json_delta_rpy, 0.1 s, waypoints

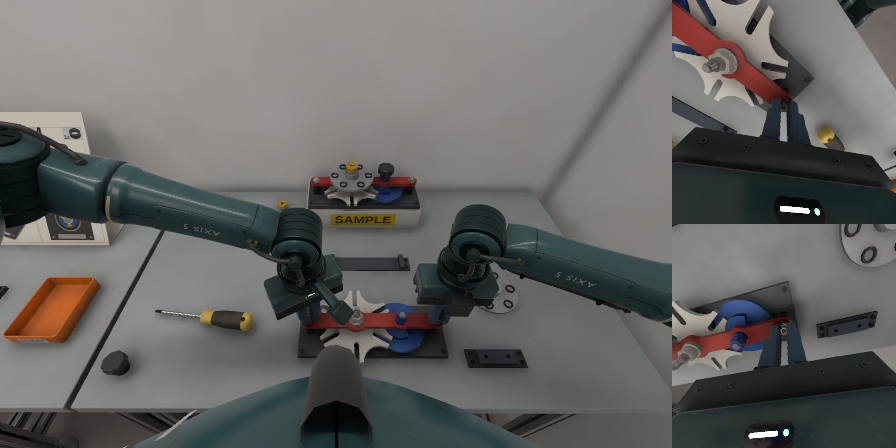R 369 -181 66, -2 0 -100, -3 -100 0, 10. L 370 49 66, 1 0 -100, -46 89 -1, 10. Base. Head 0 46. Camera 109 0 564, 70 0 -72, 0 -100 0

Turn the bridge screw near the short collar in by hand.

{"right": {"position": {"x": 1.2, "y": -0.2, "z": -0.4}, "rotation": {"roll": -0.4, "pitch": -0.5, "yaw": -38.8}, "grip": 0.00}, "left": {"position": {"x": 1.0, "y": -0.1, "z": -2.0}, "rotation": {"roll": 0.5, "pitch": 0.5, "yaw": -39.7}, "grip": 0.00}, "head": {"pan": 1.0, "tilt": -0.9}}
